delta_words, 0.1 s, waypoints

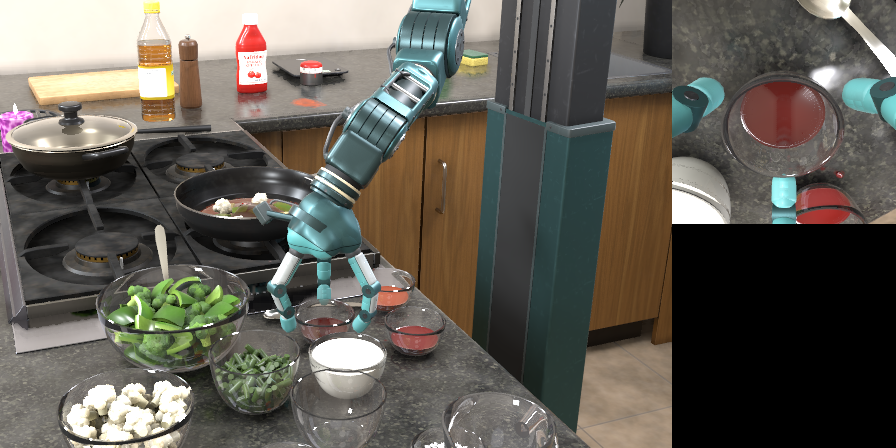R -11 545 1066, 0 100 0, 85 0 52, 84, tips 0 -51 152, 43 25 152, -43 25 153. Base. Camera 582, 0 37 93, 100 -1 0

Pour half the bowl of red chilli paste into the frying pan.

R right 2 up 43 away 4 open 7t500497500i503502500m497501500 B500500500
